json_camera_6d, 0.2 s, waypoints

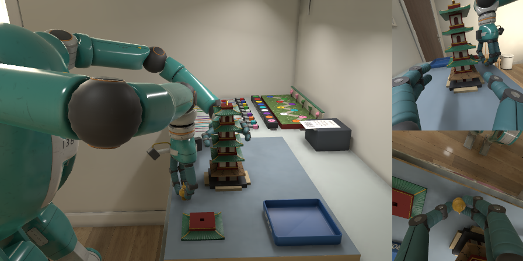R -26 148 795, 3 93 36, -41 -32 85, 13, tips 0 -16 144, 12 17 146, -12 13 146. L 90 24 951, 4 39 -92, -97 23 5, 100, tips 0 59 146, 12 -58 147, -12 -58 147. Base. Camera 464, -3 -93 -36
{"right": {"position": [-0.026, 0.148, 0.795], "rotation": [-0.909, 0.180, -0.375, -0.415, -0.317, 0.853], "gripper": 0.013, "thumb": [0.000, -0.016, 0.144], "index": [0.012, 0.017, 0.146], "middle": [-0.012, 0.013, 0.146]}, "left": {"position": [0.090, 0.024, 0.951], "rotation": [-0.235, -0.893, -0.385, -0.971, 0.232, 0.055], "gripper": 0.100, "thumb": [0.000, 0.059, 0.146], "index": [0.012, -0.058, 0.147], "middle": [-0.012, -0.058, 0.147]}, "base": [0.000, 0.000, 0.000]}

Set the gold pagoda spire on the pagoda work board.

{"right": {"position": [-0.027, 0.148, 0.795], "rotation": [-0.908, 0.181, -0.377, -0.417, -0.317, 0.852], "gripper": 0.000, "thumb": [0.000, 0.007, 0.132], "index": [0.012, -0.004, 0.137], "middle": [-0.012, -0.005, 0.138]}, "left": {"position": [0.088, 0.028, 0.945], "rotation": [-0.235, -0.893, -0.384, -0.971, 0.232, 0.055], "gripper": 0.101, "thumb": [0.000, 0.060, 0.145], "index": [0.012, -0.059, 0.147], "middle": [-0.012, -0.059, 0.147]}, "base": [0.000, 0.000, 0.000]}
